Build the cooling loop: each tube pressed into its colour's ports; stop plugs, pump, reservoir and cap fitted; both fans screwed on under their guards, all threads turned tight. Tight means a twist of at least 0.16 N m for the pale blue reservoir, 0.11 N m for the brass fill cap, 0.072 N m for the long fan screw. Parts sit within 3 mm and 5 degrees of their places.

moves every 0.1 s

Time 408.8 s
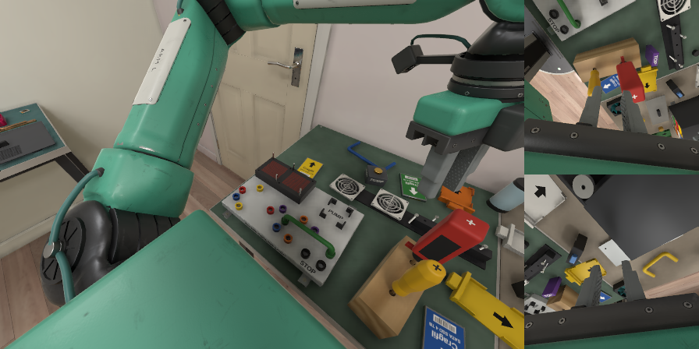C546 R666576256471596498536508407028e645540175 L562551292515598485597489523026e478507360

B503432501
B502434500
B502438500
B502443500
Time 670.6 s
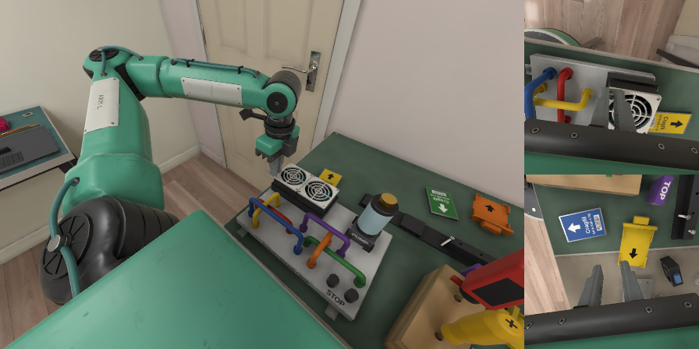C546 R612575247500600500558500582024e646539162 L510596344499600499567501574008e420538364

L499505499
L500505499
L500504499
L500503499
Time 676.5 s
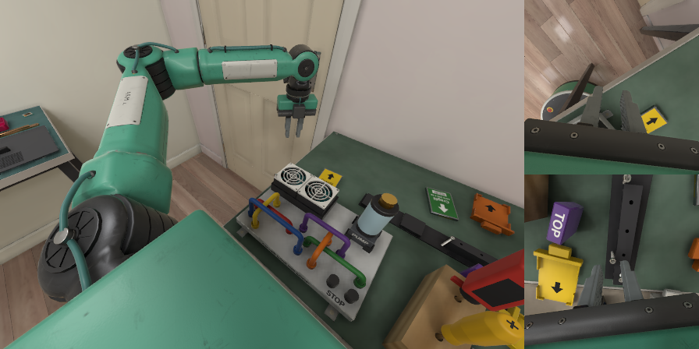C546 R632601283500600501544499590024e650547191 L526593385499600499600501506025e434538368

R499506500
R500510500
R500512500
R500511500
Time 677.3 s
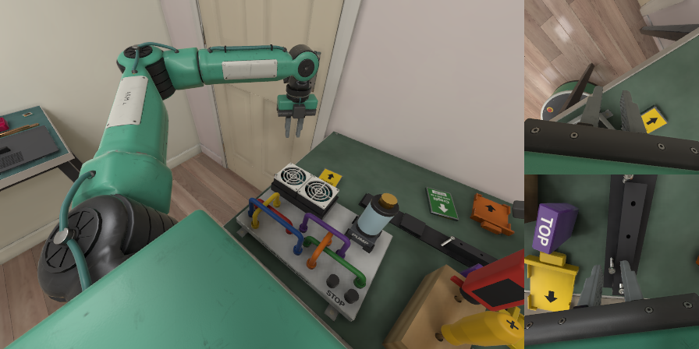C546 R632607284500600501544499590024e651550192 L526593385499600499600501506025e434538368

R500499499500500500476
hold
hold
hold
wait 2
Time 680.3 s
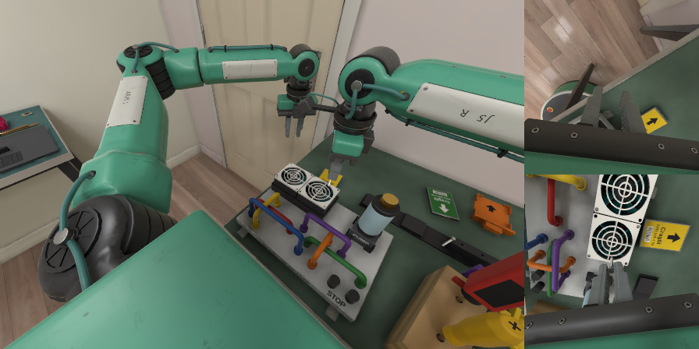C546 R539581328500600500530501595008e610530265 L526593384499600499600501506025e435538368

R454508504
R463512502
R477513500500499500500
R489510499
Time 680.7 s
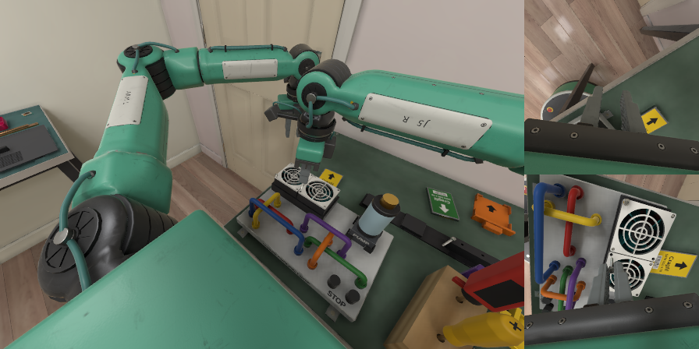C546 R526585329500600500529500596008e600531272 L526593384500600499600501506025e435538368

R497506499
hold
hold
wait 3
R501499498
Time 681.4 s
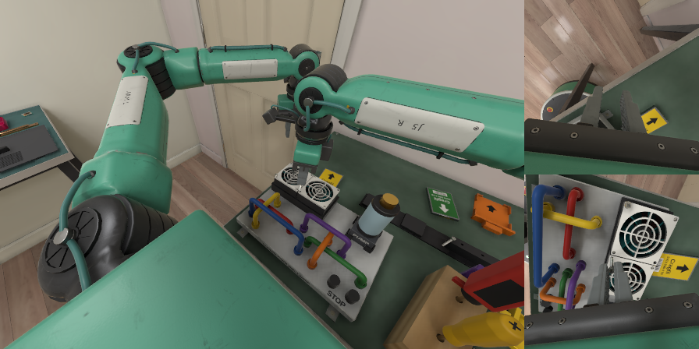C546 R525587329500600500528500596008e599532273 L526593384499600499600501506025e435538368

hold
hold
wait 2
R501501498
R501502498
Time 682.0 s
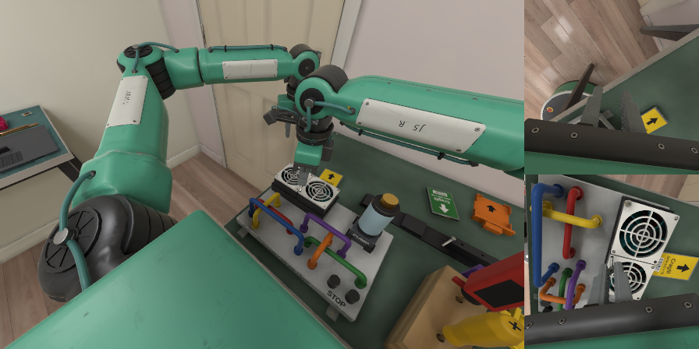C546 R526588329500600500528500596008e600532273 L526593384499600499600501506025e435538368

R500503499
R500503499
R500502499
R500502499
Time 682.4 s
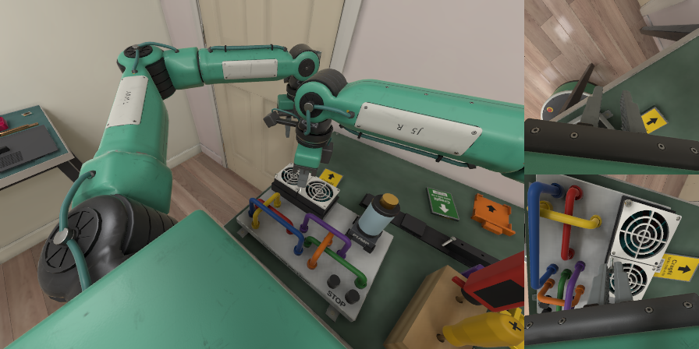C546 R526589329500600500528500596008e600533273 L526593384499600499600501506025e435538368

R500503498
R500504498
R500504499
R500505499
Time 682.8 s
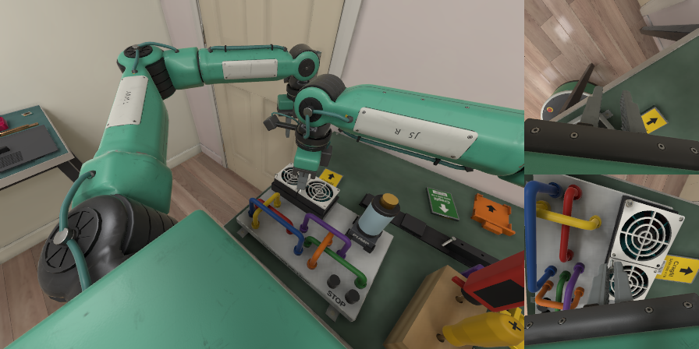C546 R526591329500600500528500596008e600534273 L526593384499600499600501506025e435538368

R500505499
R500504498
R500504498
R500505498
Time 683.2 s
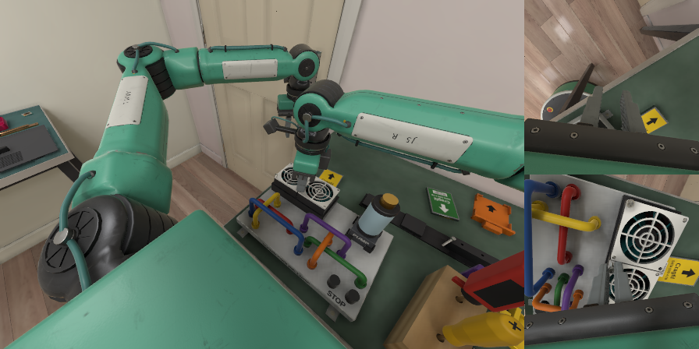C546 R526593329500600500528500596008e600535273 L526593384499600499600501506025e435538368

R500505499
R500504499
R500504499
R500504498
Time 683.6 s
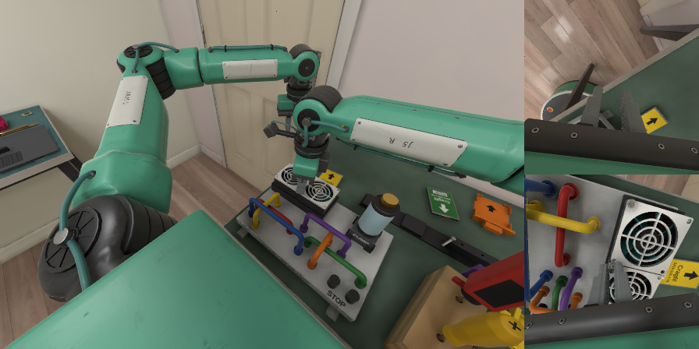C546 R526596329500600500528500596008e600536273 L526593384499600499600501506025e435538368

R500503498
R500502498
R500499498
hold
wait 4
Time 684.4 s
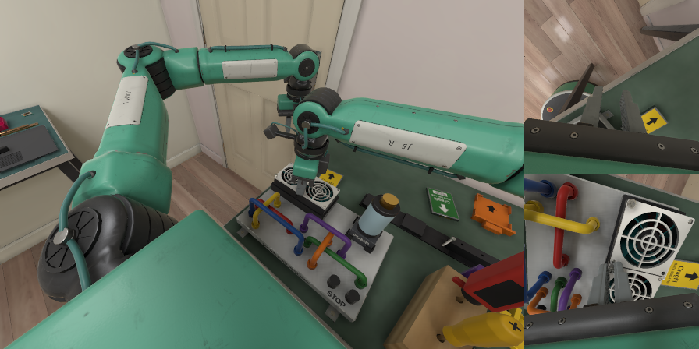C546 R526596329500600500528500596008e601537273 L526593384499600499600501506025e435538368

R500499498500523500500
R500499498500546500500
R500499498500555500500
R500499498500552500500
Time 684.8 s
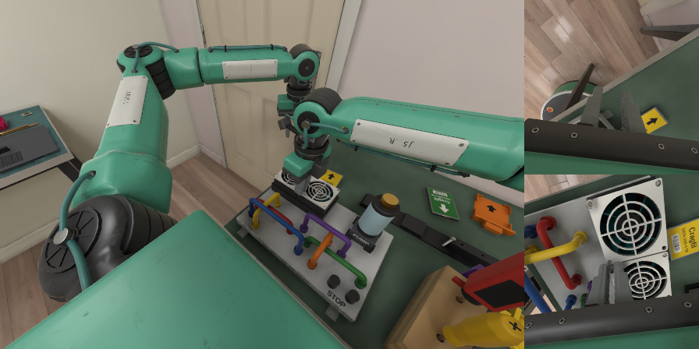C546 R526597329500600500579500561008e600534273 L526593384499600499600501506025e435538368

R500498498500533500500
R500497498500513500500
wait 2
R500499498
hold
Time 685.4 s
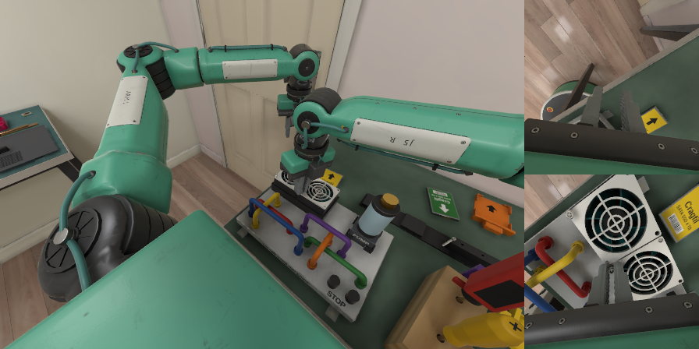C546 R526597329500600500590500544008e600533273 L526593384499600499600501506025e435538368

hold
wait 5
R500499499500500500510
R500499499500500500508
hold
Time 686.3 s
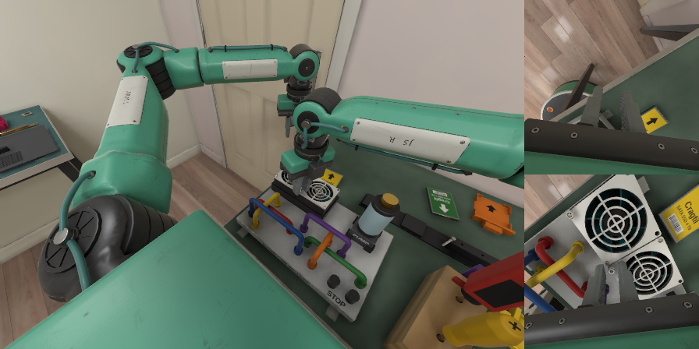C546 R526596329500600500590500544016e600533273 L526593384499600499600501506025e435538368

hold
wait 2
R500491498
R501482496 L501499498
R506471492 L505499494
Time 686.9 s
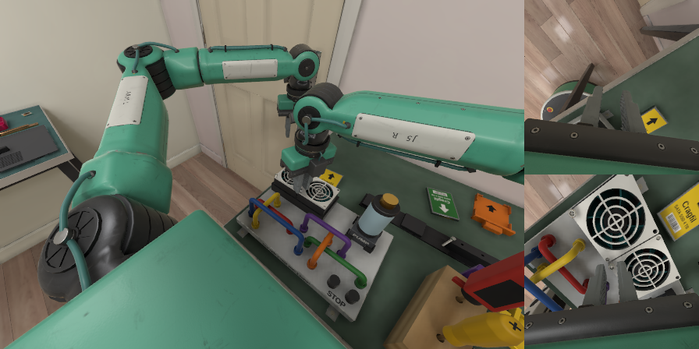C546 R526594329500600500590500544016e600531272 L526593384499600499600501506025e435538368

R511463487500500500509 L511499488
R520460480500501500500 L521499479
R527462473 L529499470
R532466468500501500500 L536500464e535493504
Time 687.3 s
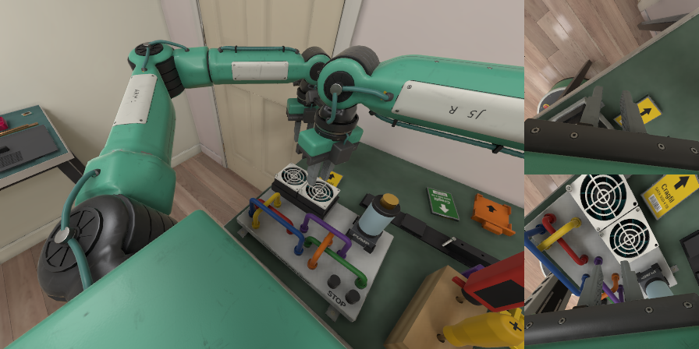C546 R532579323500600500590500543025e608523264 L533593378500600499600501506025e442537369

R534471466500502500500 L540500461e540492503
R535475464500502500500 L541500460e543492501
R535477463499502500500 L540501460e544493499
R536479463499502500500 L540500460e546493497
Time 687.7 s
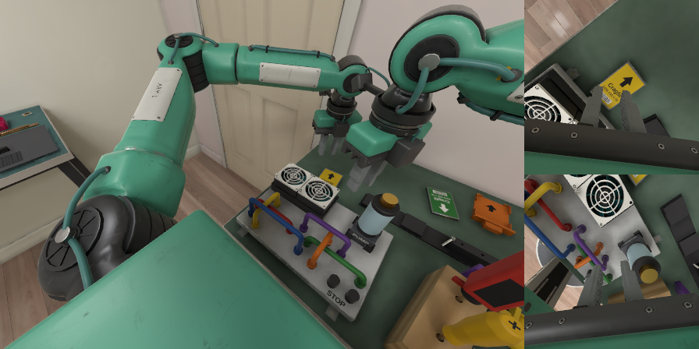C546 R548566307500600501591500541025e621518249 L552594360499600500600501506025e459533370

R537480462500502500500 L540500461e547497496
R538482461 L541501460e548497493
R538484461499502500500 L540502460e549497490
R538485462499502500500 L540502460e548498488
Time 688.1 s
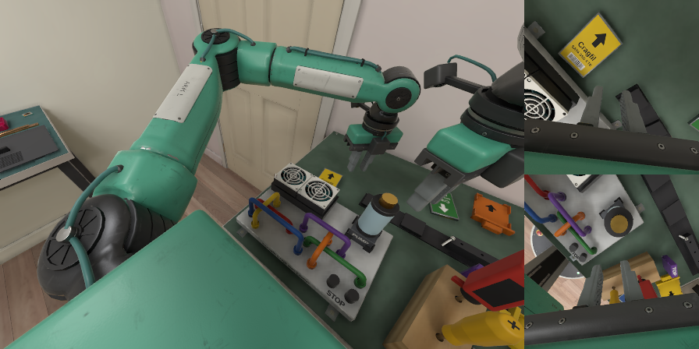C546 R562560293499600501592500539025e633517230 L567595346499600500600501506025e479531367

R538485462500502500500 L540502461e550500485
R538486461500502500500 L540502461e550501482
R538487461 L540502460e547501480
R537489461499502499500 L540503460e547502477
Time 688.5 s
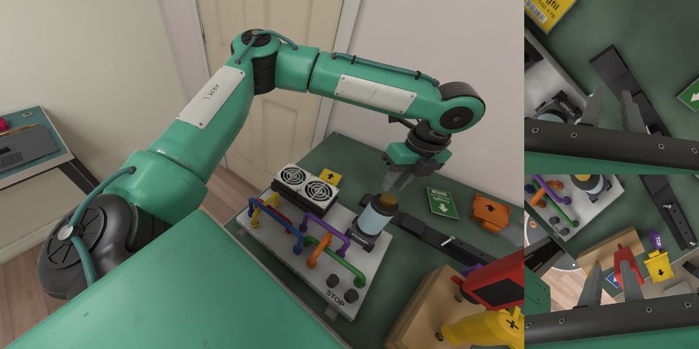C546 R579554278499600501593501536025e642520208 L584596330499600499600501506025e500530360

R536489462499502499500e508505447 L539504461e546504475
R533490466e503500448 L539505462e545506473
R528492471500501500500e502503457 L538505463e543508471
R519495480 L534506466e537508472
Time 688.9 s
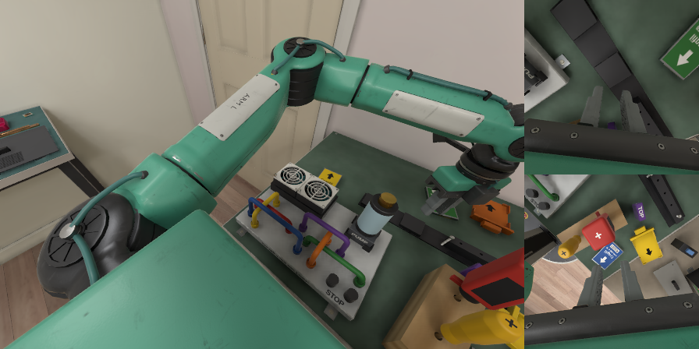C546 R596550261499600501594500534025e644522186 L604599312499600500600501506025e519532349

R511497488499501500500 L528508472e532509474
R504498495 L518508481e521508482
L510506490
L503503496
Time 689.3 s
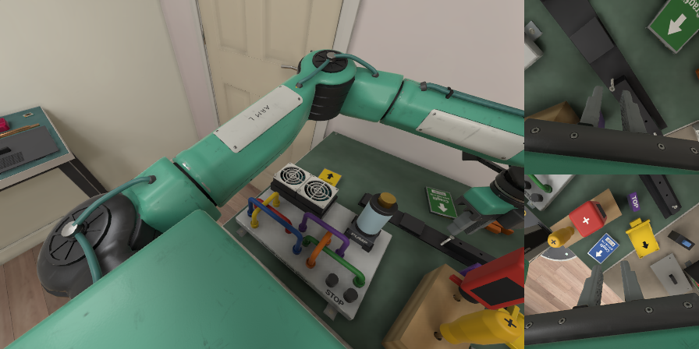C546 R599549258499600500594501533025e644523182 L613602303499600500600501506025e528535341

hold
hold
L499499500
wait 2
R497498501 L498499500
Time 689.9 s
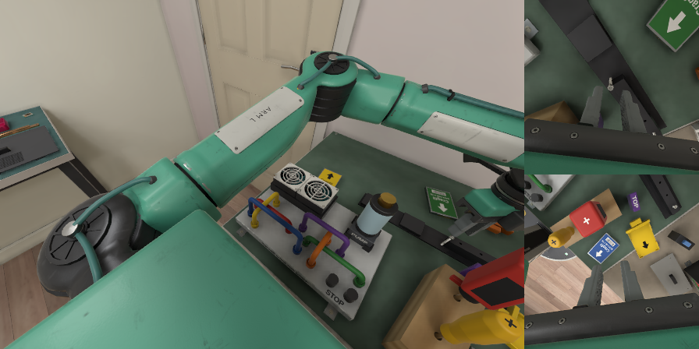C546 R599549258499600500594501533025e644523182 L613603302499600499600501506025e529535341

R497498502
R497499501 L498499501
hold
hold
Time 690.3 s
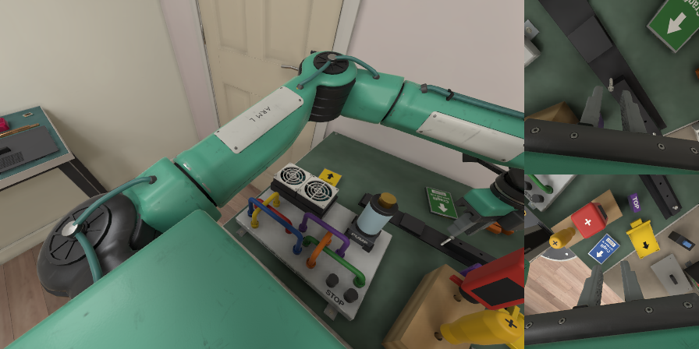C546 R599549258499600500594501533025e644523183 L613603303499600499600501506025e529535341

L498503499
L498508498
L499512498
L499512499
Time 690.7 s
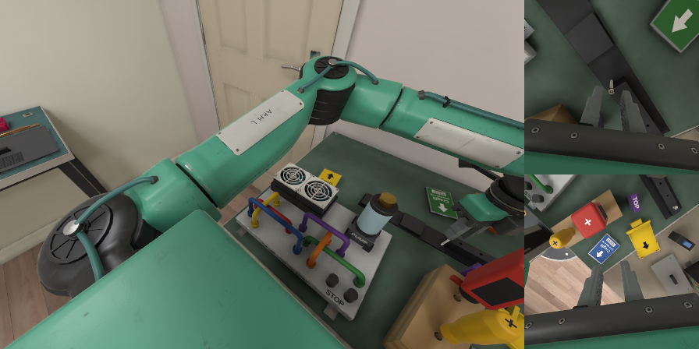C546 R599549258499600500594501533025e644523183 L613607302499600499600501506025e529537341

L498509500
L498506500
hold
hold
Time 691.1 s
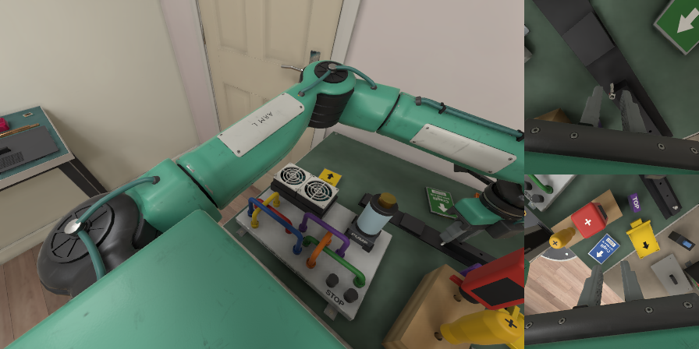C546 R599549258499600500594501533025e644523183 L613609302499600499600501506025e529539341

L499499500500500500475
hold
hold
hold
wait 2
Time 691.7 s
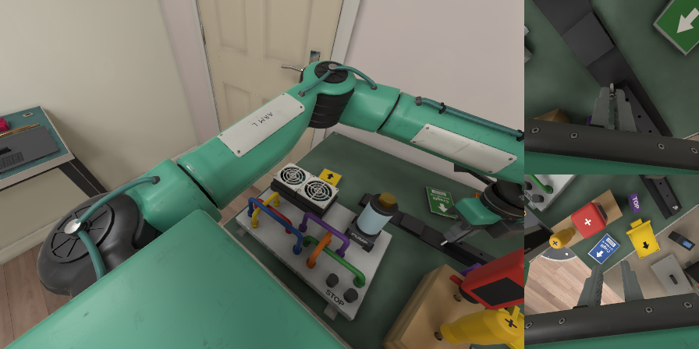C546 R599549258499600500594501533025e644523183 L613609302499600499600501506008e529539341

L499492500
L499485500
L499477500e499487497
L496472501
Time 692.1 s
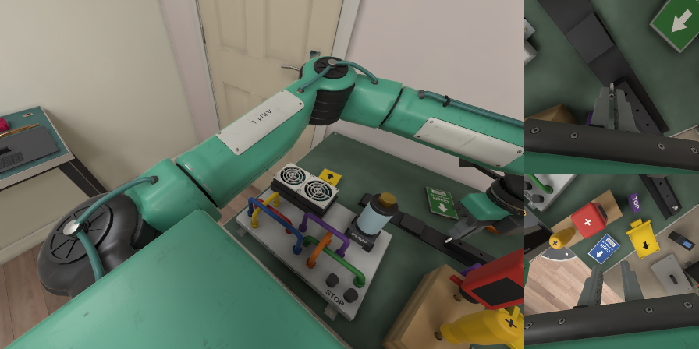C546 R599549258499600500594501533025e644523183 L613604302499600499600501506008e529536341

L486473507
L473477514
L461480521e466487526
L454481525e459486528
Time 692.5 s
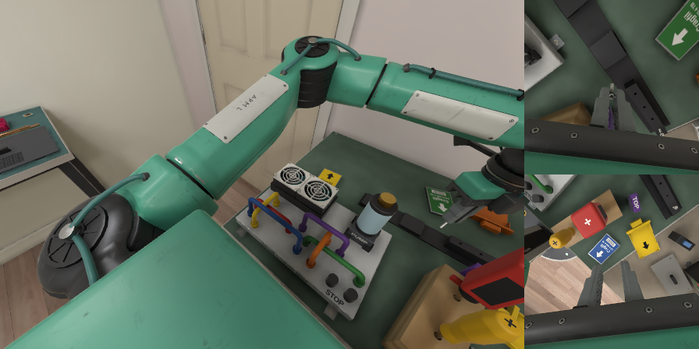C546 R598549258499600500594501533025e644523183 L603594307500600500600500506008e519529348

L451482527e456489528
L451484527e454491526
R499499500 L450486527
L450487527
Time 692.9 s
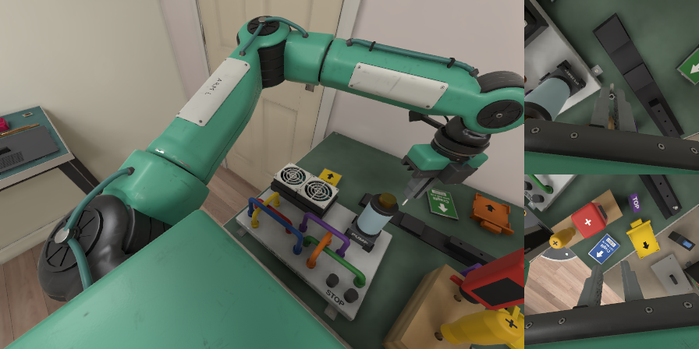C546 R599549258499600500594501533025e644523183 L583587319500600500600500506008e499525359

L449488528e449499520
L449490528500501501500e447499517
L449492528e446501514
L449494528e446505512
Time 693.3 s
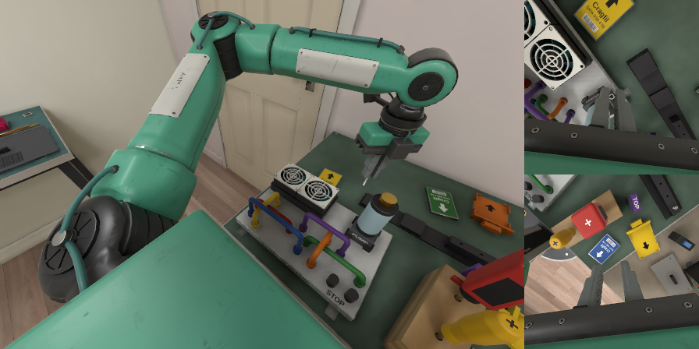C546 R599549258499600500594501533025e644523183 L565583329500600499600500505008e476524366

L449496528e445509510
L451500527e446510507
L456507524e452513504
L464513519e461514502
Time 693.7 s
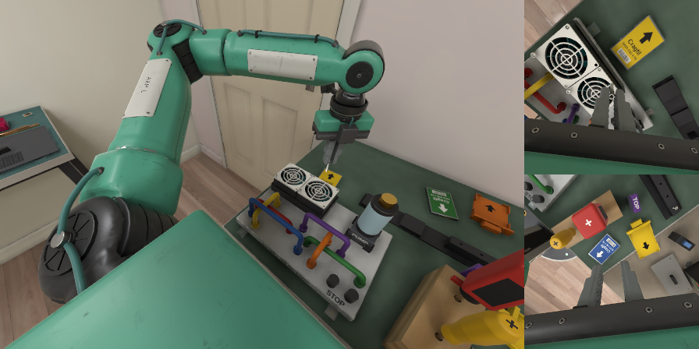C546 R599549258499600500594501533025e645523183 L542583342500600499600500505008e453529369

L478515511
L490512505
L497506501
hold
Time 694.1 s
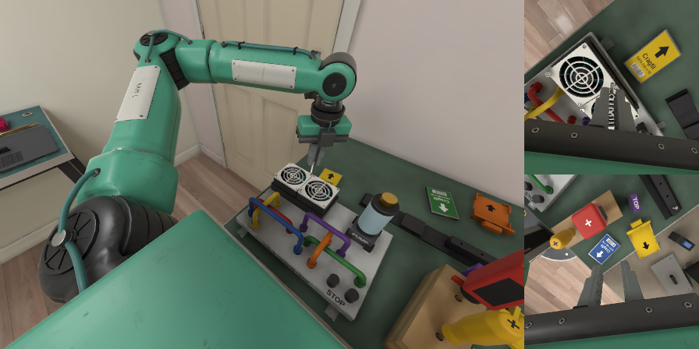C546 R599549258499600500594501533025e645523183 L536588345499600499600501505008e446532369

L500499499
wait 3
L500500499
hold
L500499499
hold
hold
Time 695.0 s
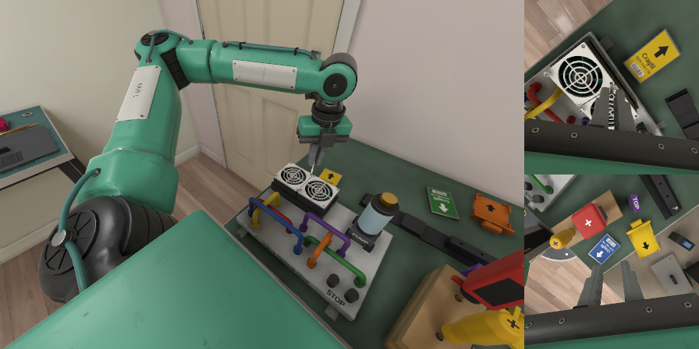C546 R599549258499600500594501533025e645523183 L536588345499600499600501505008e446532370

hold
L499500499
L499502498
L499503498
L499503499
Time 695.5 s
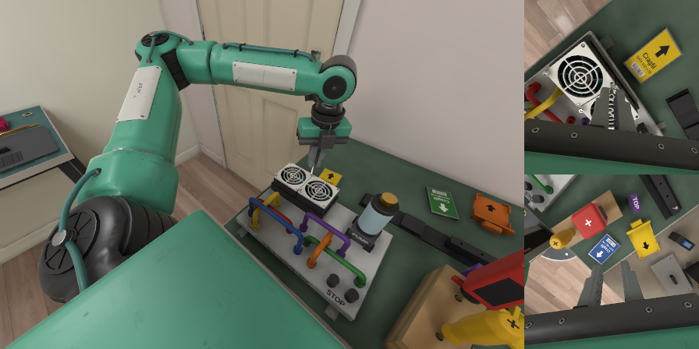C546 R599549258499600500594501533025e645523183 L536589345499600499600501505008e446532370

L499503499
L499502499
L499503500
L500504500
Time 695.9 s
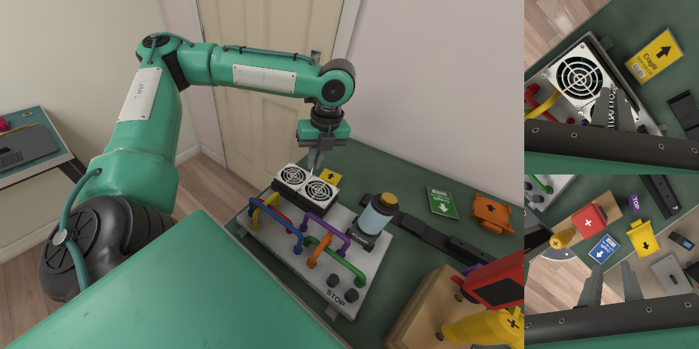C546 R599549258499600500594501533025e645523183 L536591345499600499600501505008e446533370

L500504499
L499504499
L499504499
L499504499
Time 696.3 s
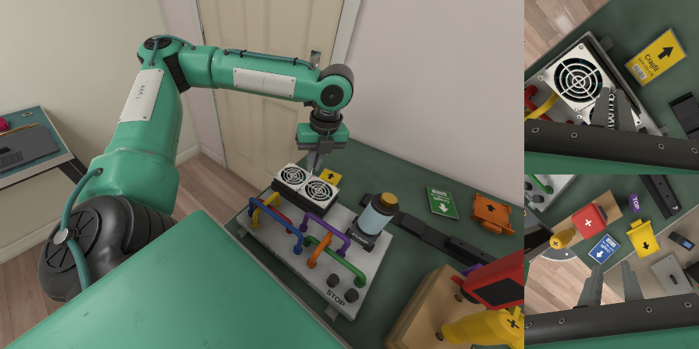C546 R599549258499600500594501533025e645523183 L536593345499600499600501505008e446534370

L500505499
L500505499
L499505499
L499504499
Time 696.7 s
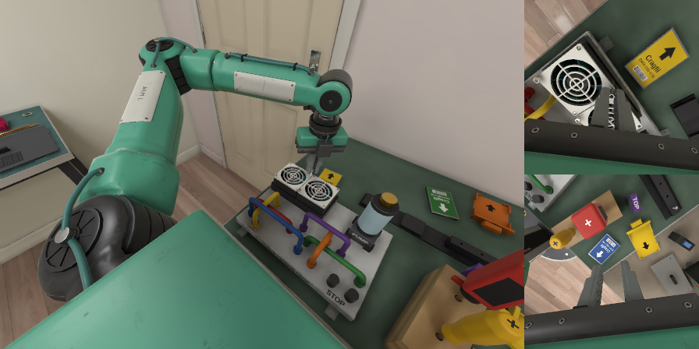C546 R599549258499600500594501533025e645523183 L536596345499600499600501505008e447535370

L499504500
L499504500
L499504499
L500503499
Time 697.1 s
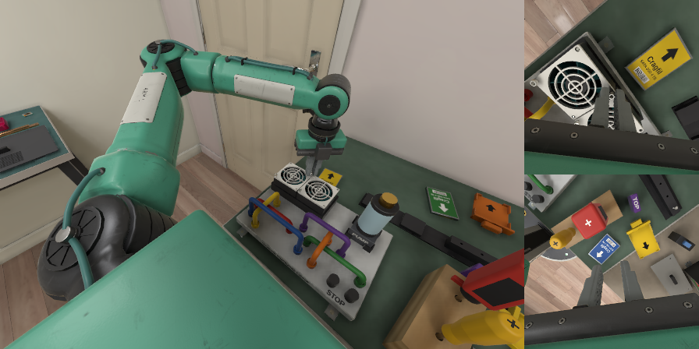C546 R599549258499600500594501533025e645523183 L535597345499600499600501505008e447536371

L500502499
L499502500
L499503500
L499499499
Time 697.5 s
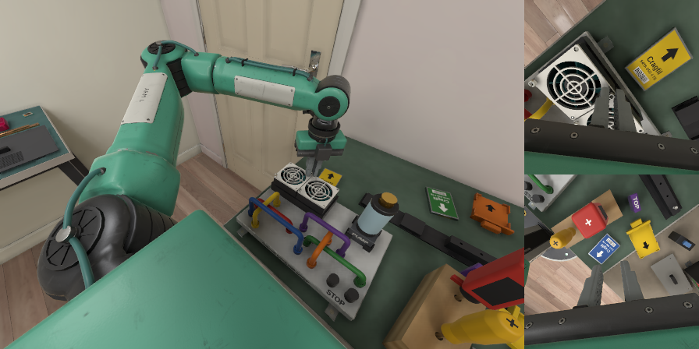C546 R599549259499600500594501533025e645523183 L536598345499600499600501505008e447537371

hold
hold
hold
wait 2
L499499500500523500500
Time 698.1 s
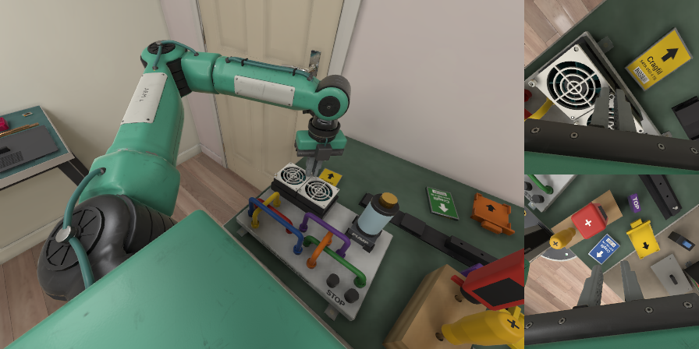C546 R599549258499600500594501533025e645523183 L536598344499600499600501505008e447537371

L499500500500546500500
L499500500500555500500e501505501
L499500500500552500500
L499499500500533500500
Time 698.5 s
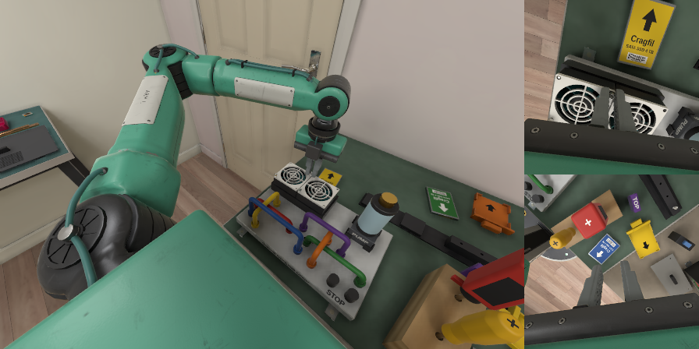C546 R599549258499600500594501533025e645523183 L536598345499600500584501445008e447539371

L499497500500513500500
L499497500500502500500
hold
hold
L499499499500500500500
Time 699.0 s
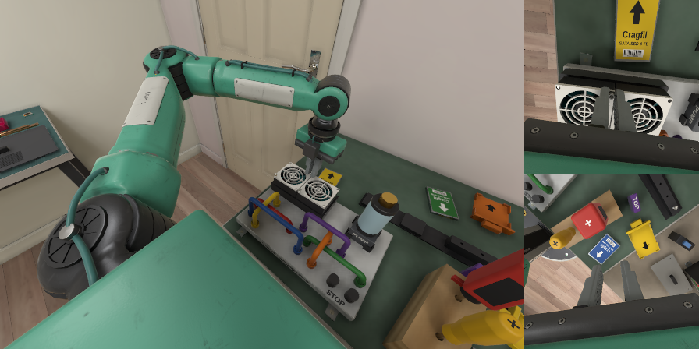C546 R599548258499600500594501533025e644523183 L536598344499600499571500429008e447539371

hold
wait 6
L499499499500500500510
L499499499500500500508
hold
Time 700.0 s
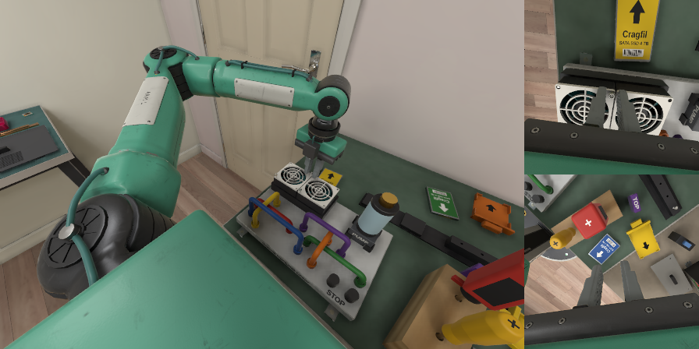C546 R599548258499600500594501533025e645523183 L536598344499600499571500429016e447539371

hold
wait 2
R503503501 L500493500
R509509504 L502485502500500500540
R517519509 L508475508500499500540
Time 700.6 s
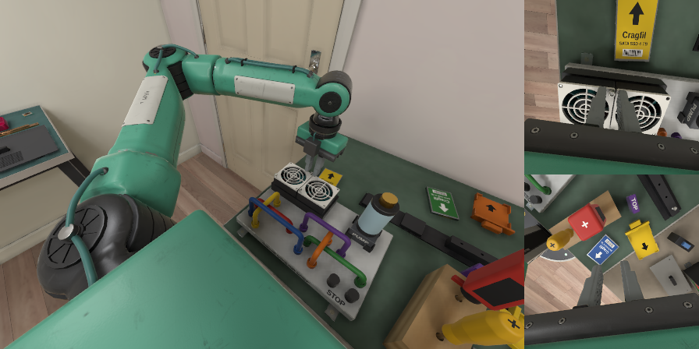C546 R601550259499600500594501533025e645524183 L536595345499600499571500429016e447538371

R525527513 L514469515500499500540
R530533516 L521465522500500500540
R533536517 L525463525500500500540e521485498
R534537518 L526463527500500500540e524484497
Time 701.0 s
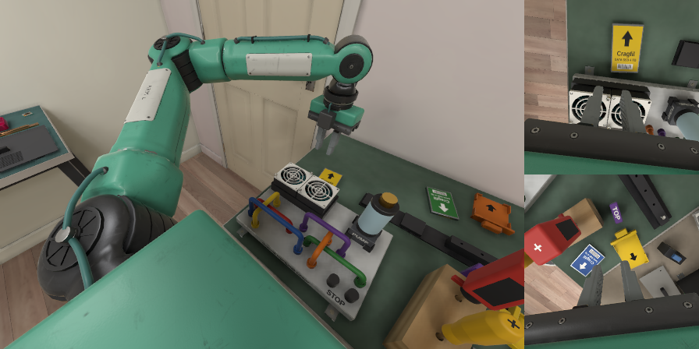C546 R611562265499600500594501533025e648532183 L543583352499600499571500430024e453533370

R533537517 L526463528500500500523e525484496
R532538518 L526464528e528485495
R532539518 L527464528501500499500e530486494
R532539517 L527465528e532487493
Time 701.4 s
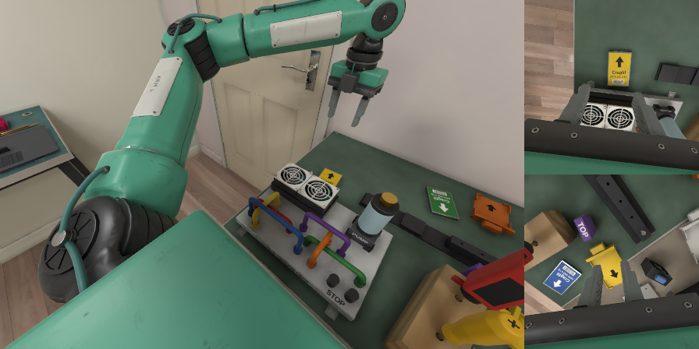C546 R625578273499600500594501533025e649541185 L554568365499600498571500430058e464526368

R531538517 L527466528e534487492
R526535515 L524470525e533488491
R520531512 L520476521e529490491
R512523507 L513483515
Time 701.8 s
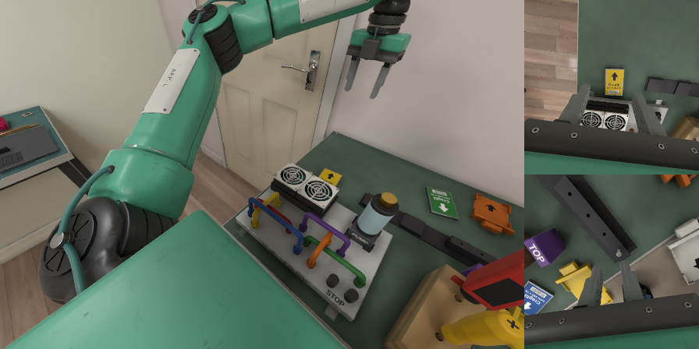C546 R639596281499600500594501533025e650547188 L567553378499600499571500430058e477521365

R506514503 L507489509
R501506501 L502495503
hold
L499499500
